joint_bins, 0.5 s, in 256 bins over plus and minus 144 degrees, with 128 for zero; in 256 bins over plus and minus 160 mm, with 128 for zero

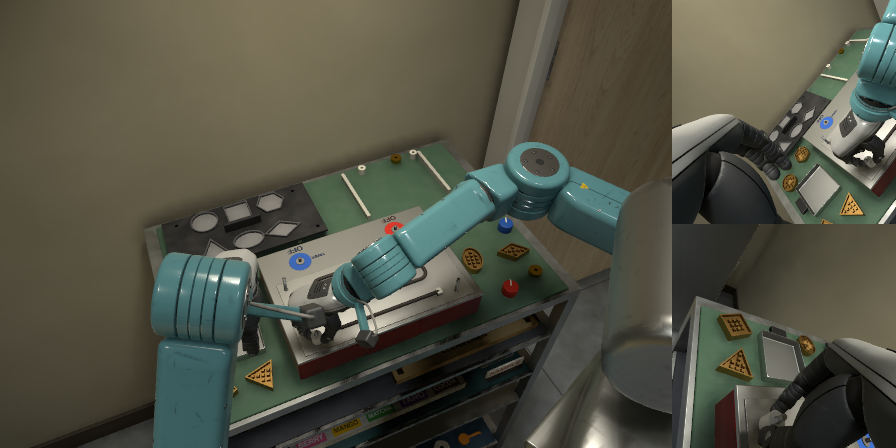R joints 111 -6 -92 81 65 -70 64, 525 164 920, 0 0 -100, 87 50 0, 5, tips 16 31 124, 16 58 126, 6 45 63. L joints 99 49 -25 103 87 -115 17, 483 284 1141, 1 0 -100, -85 53 -1, 59, tips 15 -10 124, 21 -84 126, 4 -84 125. Torso joints 186. Base. Camera 141 434 1683, 52 -44 -73, -67 -74 -3

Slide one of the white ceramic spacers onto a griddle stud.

128 128 128 128 128 128 128 0 128 126 128 128 129 128 128 128 128 128 128 128 128 128 128 128 159 128 128 128 128 128 128 128 128 128 128 128 128 128
